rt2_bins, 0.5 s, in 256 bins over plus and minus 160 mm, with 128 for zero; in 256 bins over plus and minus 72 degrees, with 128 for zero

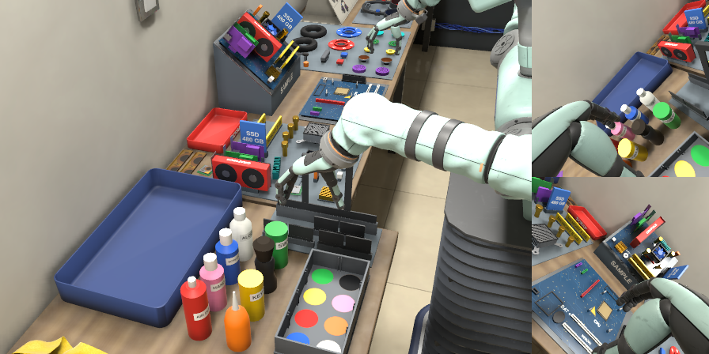R 439 -391 175, 0 -1 -100, 100 1 0, 59, tips 13 3 105, 18 74 106, 3 75 105. L 424 407 235, -6 0 -100, -100 -1 6, 81, tips 13 10 103, 18 -89 104, 3 -90 105. Base. Camera 216 1151 841, 30 -76 -58, -94 -34 -4

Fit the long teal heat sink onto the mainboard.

0 165 214 130 128 128 135 172 128 137 128 128 119 128 128 121 128 128 128 128 128 128 128 0 128 128 128 128 128 128 128 128 128 128 128 128
